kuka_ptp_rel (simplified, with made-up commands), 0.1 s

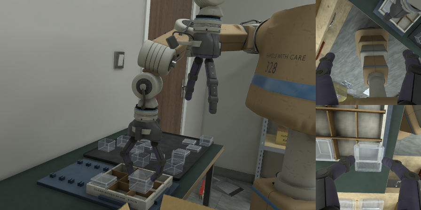R joints 89 -12 -115 49 -70 15 11, 443 -60 96, -1 -1 -100, -79 61 0, 48, tips 0 -32 145, 0 32 146. L joints 123 -3 -101 91 -77 32 -86, 344 40 314, 0 0 -100, 0 -100 0, 126, tips 0 75 146, 0 -74 147. Torso joints 561. Base. Camera 600 659 422, -25 -95 -19, -97 24 8

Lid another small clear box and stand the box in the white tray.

R: PTP_REL {A1 -1.42, A2 -0.88, A3 -1.15, A4 -2.18, A5 0.98, A6 0.27, A7 -0.73}
R: GRIP(33.2)
